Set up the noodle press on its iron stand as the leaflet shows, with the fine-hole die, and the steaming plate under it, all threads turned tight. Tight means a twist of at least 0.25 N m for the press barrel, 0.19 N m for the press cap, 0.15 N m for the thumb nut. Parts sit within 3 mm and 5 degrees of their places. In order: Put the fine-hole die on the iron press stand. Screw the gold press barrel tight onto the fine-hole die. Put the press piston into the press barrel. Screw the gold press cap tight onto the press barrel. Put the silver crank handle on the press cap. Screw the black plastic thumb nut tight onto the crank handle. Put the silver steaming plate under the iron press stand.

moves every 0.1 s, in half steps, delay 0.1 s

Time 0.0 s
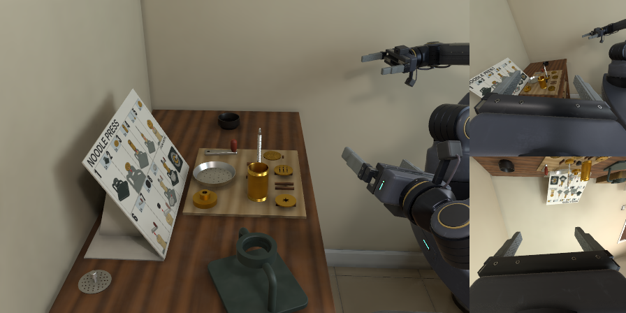C529 R610614604405507470530503405110e715592564 L561596419478507597593531519110e638555388

hold
R500496500 L500496500
R500484500e500484500 L500484500e500484500
R501470498e500468500 L500470500e500468500
R501458498e500458500 L501458498e500458500
R500448500e499454497 L501448498e503456503
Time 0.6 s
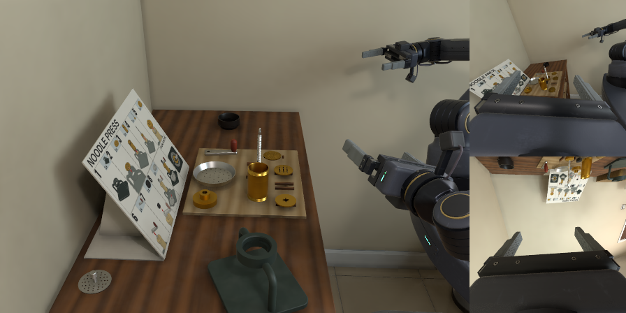C529 R610609604405507470530503405110e715589564 L561591419478507597593531519110e638551388

R500448500e499454497 L500448500e503456503
R500454500e499456497 L500454500e501458503
R500458500e500460500 L500458500e500460500
R501460498e500460500 L500460500e498460499
R501462498e502462501 L501464498e499460497
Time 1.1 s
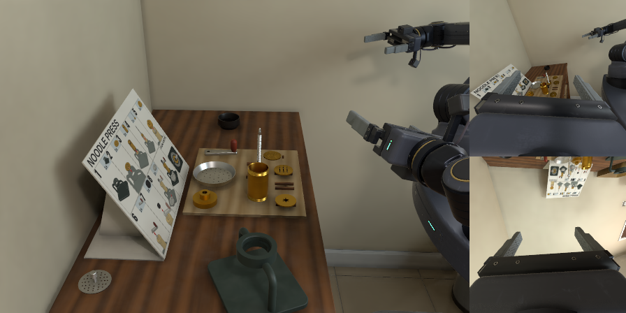C529 R610596604405507470530503405110e715576563 L561578419478507597593531519110e638539389

R500458500e500460500 L501460498e498458499
R500458500e499460502 L500460500e500458500
R500460500e500458500 L500460500e500460500
R500468500e501464503 L501468498e499462497
R501478498e503472503 L500478500e498468495
